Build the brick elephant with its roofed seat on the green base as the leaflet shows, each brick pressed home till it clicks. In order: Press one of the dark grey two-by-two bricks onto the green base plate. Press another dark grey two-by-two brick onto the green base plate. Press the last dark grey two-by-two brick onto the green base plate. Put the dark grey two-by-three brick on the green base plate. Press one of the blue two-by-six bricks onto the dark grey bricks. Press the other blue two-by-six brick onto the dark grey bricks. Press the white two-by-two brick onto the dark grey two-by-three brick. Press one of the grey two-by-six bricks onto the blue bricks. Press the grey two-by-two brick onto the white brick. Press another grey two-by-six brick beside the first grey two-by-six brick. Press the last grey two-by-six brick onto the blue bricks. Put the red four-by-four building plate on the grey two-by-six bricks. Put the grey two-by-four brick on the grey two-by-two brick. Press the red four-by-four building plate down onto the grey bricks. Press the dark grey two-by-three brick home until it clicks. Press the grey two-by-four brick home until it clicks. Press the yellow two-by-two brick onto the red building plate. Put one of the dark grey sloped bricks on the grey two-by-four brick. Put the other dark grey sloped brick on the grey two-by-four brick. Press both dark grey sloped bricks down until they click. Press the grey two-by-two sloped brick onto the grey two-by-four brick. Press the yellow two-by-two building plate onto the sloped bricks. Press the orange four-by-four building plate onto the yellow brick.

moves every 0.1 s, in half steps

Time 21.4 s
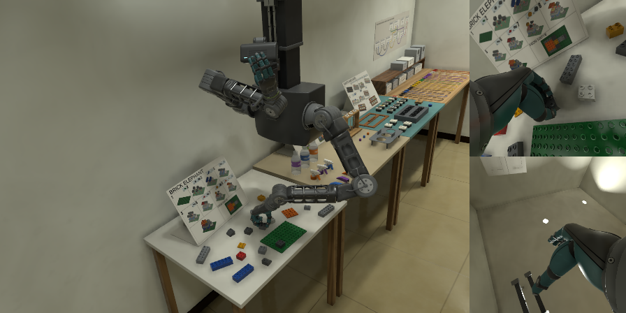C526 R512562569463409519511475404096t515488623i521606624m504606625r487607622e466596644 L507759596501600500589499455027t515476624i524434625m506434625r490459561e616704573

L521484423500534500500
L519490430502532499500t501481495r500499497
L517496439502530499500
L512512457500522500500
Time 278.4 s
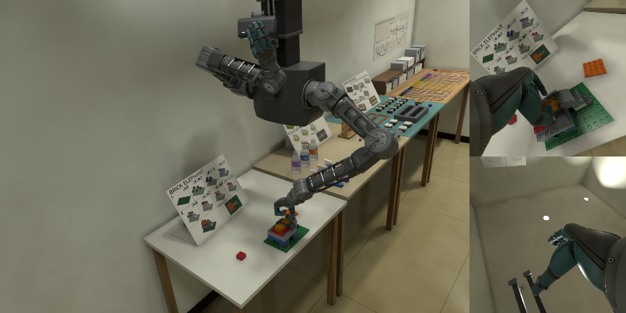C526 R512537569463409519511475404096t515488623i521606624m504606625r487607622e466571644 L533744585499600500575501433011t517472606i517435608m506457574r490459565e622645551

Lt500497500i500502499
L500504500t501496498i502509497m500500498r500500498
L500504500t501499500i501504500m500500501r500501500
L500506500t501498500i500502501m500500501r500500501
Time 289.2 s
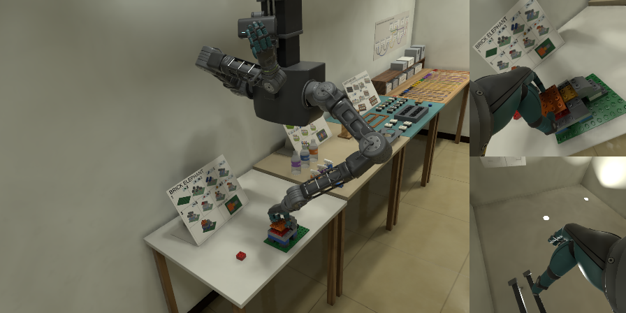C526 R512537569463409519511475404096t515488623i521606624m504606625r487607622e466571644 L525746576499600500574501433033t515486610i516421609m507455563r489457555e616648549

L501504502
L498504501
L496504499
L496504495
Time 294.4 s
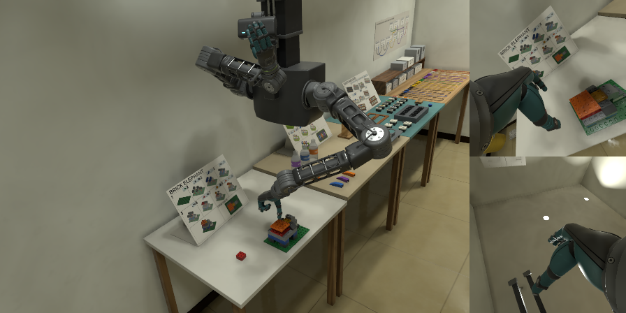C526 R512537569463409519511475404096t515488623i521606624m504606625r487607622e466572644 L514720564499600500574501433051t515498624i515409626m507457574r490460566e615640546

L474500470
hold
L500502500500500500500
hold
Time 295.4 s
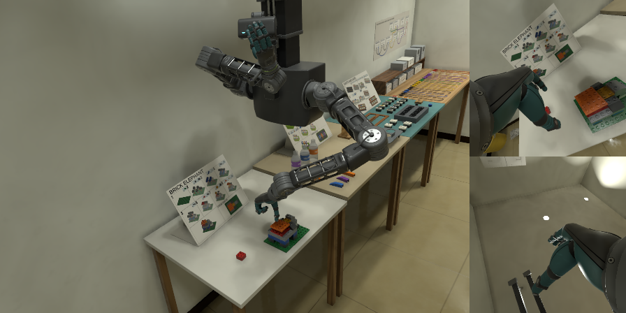C526 R512537569463409519511475404096t515488623i521606624m504606625r487607622e466572644 L512720561499600500574501433051t515498624i515409626m507457574r490460566e612642545

done
